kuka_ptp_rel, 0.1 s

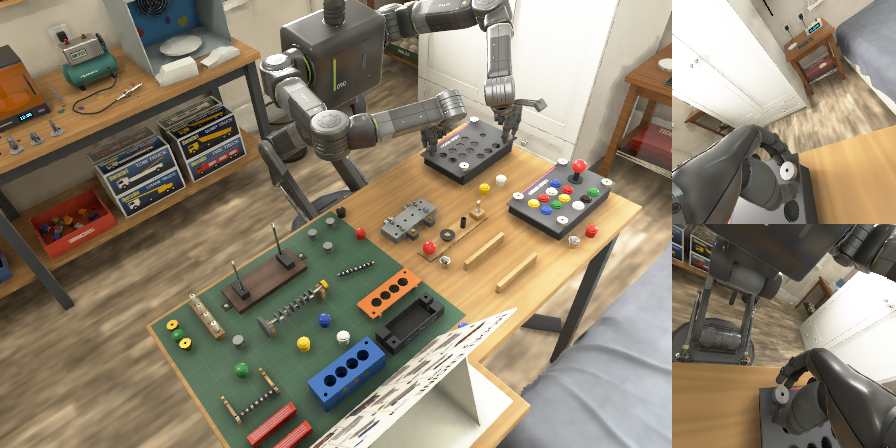R joints 96 16 -87 83 124 -85 -81, 414 22 863, 0 0 -100, -84 55 1, 29, tips 15 25 124, 24 69 126, 6 69 125, -10 40 66, -21 39 60. L joints 116 21 -119 79 98 -106 158, 537 218 864, 0 0 -100, 31 -95 0, 29, tips 15 -25 125, 24 -68 126, 6 -68 125, -10 -40 66, -21 -39 59. Torso joints 194. Base. Camera 1192 -866 1735, -59 40 -70, 63 77 -10

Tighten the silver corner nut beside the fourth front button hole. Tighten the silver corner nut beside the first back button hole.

R: PTP_REL {A1 0.04, A2 -1.01, A3 0.08, A4 -0.99, A5 -0.24, A6 -1.90, A7 -2.42}
R: GRIP(29.0)
L: PTP_REL {A1 -0.44, A2 -0.34, A3 0.18, A4 -1.69, A5 1.38, A6 -0.82, A7 2.00}
L: GRIP(29.5)
